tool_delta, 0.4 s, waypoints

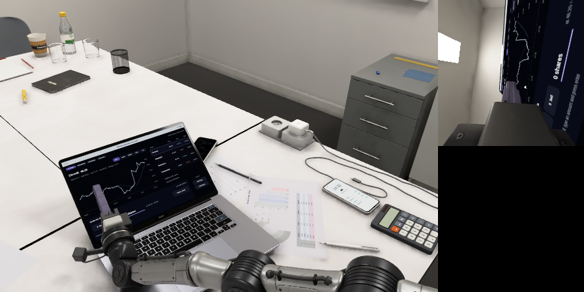R -292 593 737, -47 -22 85, -13 98 18, 0. Camera 694, 0 53 85, 100 -1 0

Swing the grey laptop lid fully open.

R499508490499498497500
